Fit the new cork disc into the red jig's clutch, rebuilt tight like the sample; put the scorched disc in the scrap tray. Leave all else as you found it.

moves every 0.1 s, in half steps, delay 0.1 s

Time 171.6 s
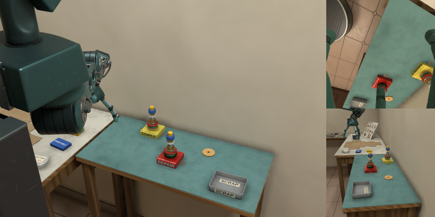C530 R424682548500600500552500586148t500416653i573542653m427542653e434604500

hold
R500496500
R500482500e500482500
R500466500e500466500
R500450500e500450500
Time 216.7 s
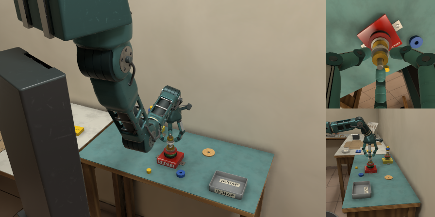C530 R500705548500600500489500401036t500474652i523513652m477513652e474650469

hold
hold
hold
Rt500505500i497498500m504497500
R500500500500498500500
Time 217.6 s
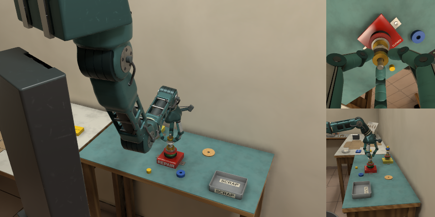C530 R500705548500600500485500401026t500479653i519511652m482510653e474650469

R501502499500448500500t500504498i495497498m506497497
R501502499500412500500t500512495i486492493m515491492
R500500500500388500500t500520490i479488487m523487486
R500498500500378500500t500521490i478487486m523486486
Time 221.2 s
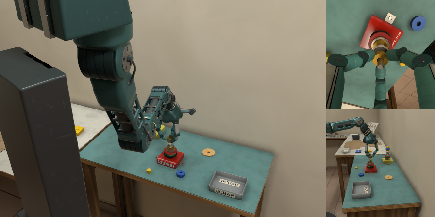C530 R500705548500600500451500413023t500480652i517510652m483510652e472650470

R500498500500512500500t500499500i501501500m499501500
R500500500500530500500t500498500i501501499m499501499
R500500500500552500500t500497499i503502499m497501499
R499500499500580500500t500496500i504502500m495503499
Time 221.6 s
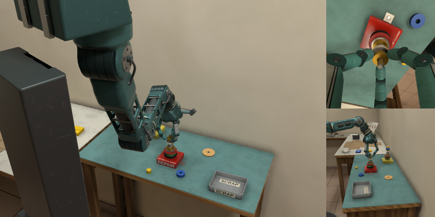C530 R500705548500600500442500418027t500478653i519511652m481511653e471650470

R499500501500604500500m496502500
R499500501500618500500
R500500503500624500500
R500500503499624499500
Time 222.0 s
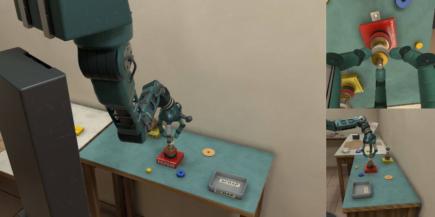C530 R499705548499600500404499472035t500474652i522513652m477513652e470646478

R500500503499626499500
R501500501500624500500
R503500500500624500500
R501498499503624500500
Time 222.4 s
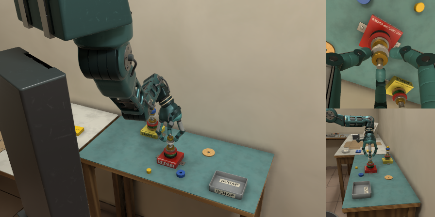C530 R500705548500600501424499565036t500474652i522513652m477513652e474630498

R500498497507624501500
R500500494510624501500
R501500496509624503500
R503500497506624505500
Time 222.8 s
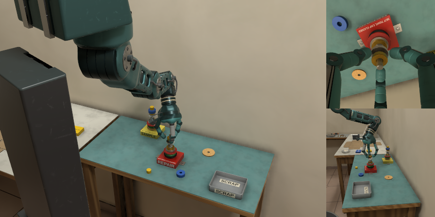C530 R499705548502600506501494600036t500474652i522513652m477513652e482622503

R503500500502624507500
R501500501496624507500
R501500501492624509500
R500502500492616509500
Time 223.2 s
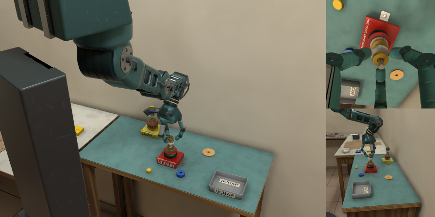C530 R500705548503600503578496563036t500474652i522513652m477513652e489622500

R501502499497606506500
R501502499499600501500
R500500497500606500500
R499500499500616500500
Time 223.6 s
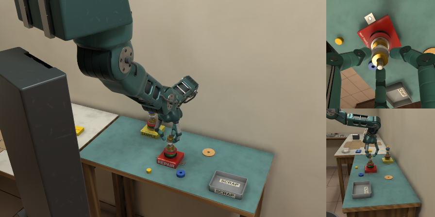C530 R500705548500600499600499493036t500474652i522513652m477513652e488636488

R497502497500616500500
R499500499501606499500
R499500501501582499500
R499500501501556501500
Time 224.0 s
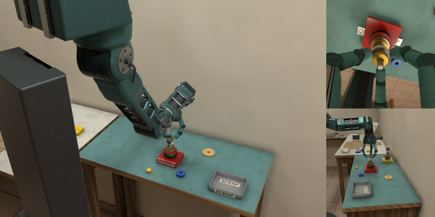C530 R500705548500600499566499425036t500474652i522513652m477513652e481646475

R500500500501528501500
hold
hold
hold
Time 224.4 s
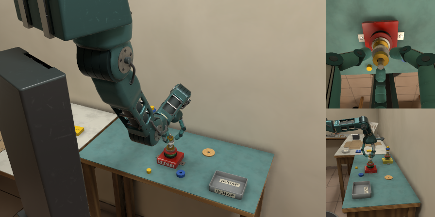C530 R500705548500600500551500414036t500474652i522513652m477513652e480647473

Rt500503500i498499501m503498500
R500500500499498499500t500505500i497498501m504498500
Rt500505500i496498500m504498500
R500500500500496500500t500505500i495497500m504498500
R500500500500492500500t500505500i495497500m504498500
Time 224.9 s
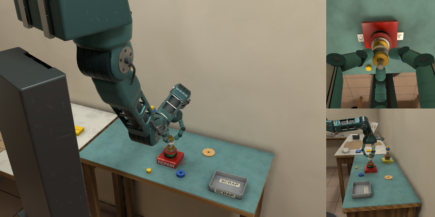C530 R500705548500600499552499415028t500478653i519511653m481511652e480647474

R500500500500480500500t500500499i495497500m504497500
R501500499500444500500t500505498i494497497m506497497
R501502499500404500500t500512494i485491491m515492492
R500500500500380500500t500520490i478487485m522487486
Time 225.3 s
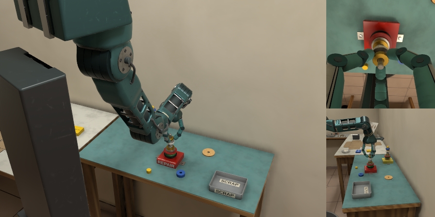C530 R500705548501600500573499432024t500479653i517510653m483510653e483643479

R500498500499376501500t500520490i477486485m522487486
R500498500499378501500
R500498500500380500500m522487486
R499496499504380496500
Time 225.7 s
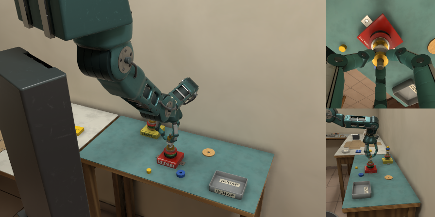C530 R500706548501600500600499501022t500480652i516509652m484509652e488633490

R499496499508378494500
R499498499508376494500
R499496499505376491500
R499496499500376492500
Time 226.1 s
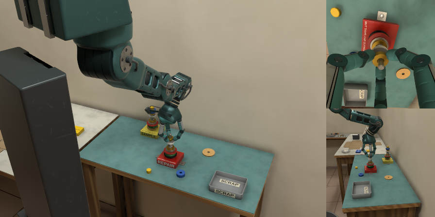C530 R500706548502600506556494583022t500481652i517510652m484509652e485622502

R500496500495376493500
R500496500491376497500
R499496501487378499500
R499496501490382499500
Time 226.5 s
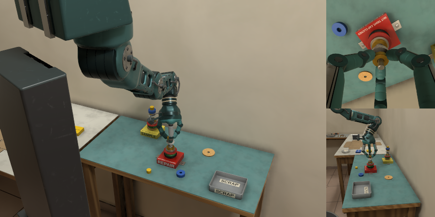C530 R500705548501600505483495598022t500481652i517510652m483510652e480623503

R499496501496386499500
R499496499501386499500
R499496499503382500500
R499496499503378500500
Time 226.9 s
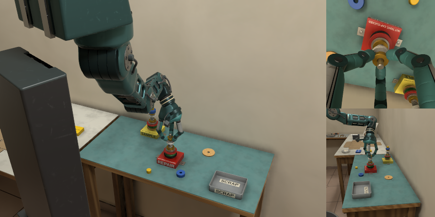C530 R500705548499600500411500546022t500481652i516509652m483510652e471638490

R499496499503376500500
R499496499503374500500
R499496499501374501500
R499496499501382501500
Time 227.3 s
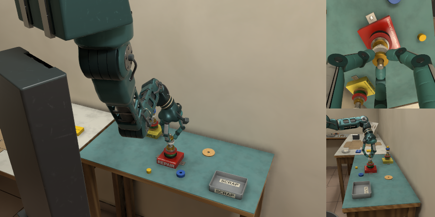C530 R500705548499600499408499461022t500481652i516509652m484510652e470648475

R499496499503392500500i478486486m522486486
R500494500503422500500i478486486m521486486
R500494500504462501500i478486486m521486486
Ri478486485m522486486
